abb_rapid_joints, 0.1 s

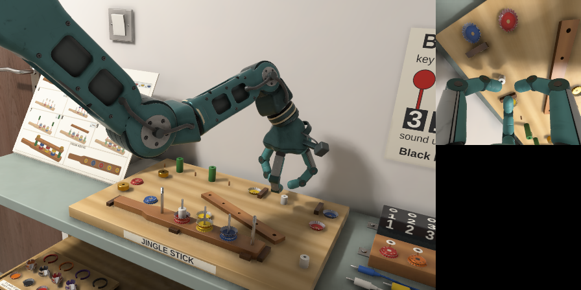R joints 19 37 72 -23 -76 -146, 583 -220 66, -1 0 -100, -57 82 1, 25, tips 0 -21 136, 18 10 136, -18 10 136. Torso joints 682. Base. Camera -133 -460 414, 82 46 -33, 50 -86 5
MoveAbsJ [19.3,37.0,72.1,-22.7,-76.5,-145.5], vmax, fine, tool0;
g_MoveTo 25.2;
Set_thumb [0.0,-21.1,136.2];
Set_index [17.8,10.3,135.9];
Set_middle [-18.2,10.5,136.3];
Set_torso [682.4];
Set_base [0.0,0.0,0.0];

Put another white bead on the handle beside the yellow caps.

MoveAbsJ [19.5,38.4,67.1,-23.1,-72.6,-144.0], vmax, fine, tool0;
g_MoveTo 25.4;
Set_thumb [0.0,-21.3,135.4];
Set_index [18.3,10.7,135.6];
Set_middle [-18.5,10.2,136.2];
